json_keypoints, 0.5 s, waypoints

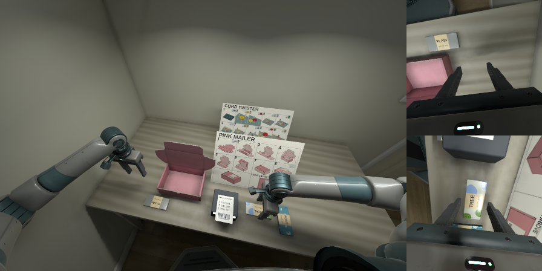R 339 -301 41, -1 0 -100, 96 -29 -1, 73. L 533 294 131, 0 0 -100, 28 96 0, 70. Base. Camera 134 -7 807, 68 -6 -73, -9 -100 0
{"right": {"points": [339.3, -300.9, 161.2, 293.9, -287.5, 41.4, 383.1, -314.6, 40.9]}, "left": {"points": [533.6, 293.8, 251.1, 546.1, 336.8, 131.0, 520.9, 250.4, 131.2]}, "base": [0.0, 0.0, 0.000]}

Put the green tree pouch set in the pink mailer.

{"right": {"points": [339.1, -302.4, 134.3, 294.1, -288.9, 14.5, 383.2, -316.0, 14.2]}, "left": {"points": [533.6, 294.0, 251.0, 546.2, 336.9, 130.9, 520.9, 250.5, 131.1]}, "base": [-0.1, 0.0, 0.000]}
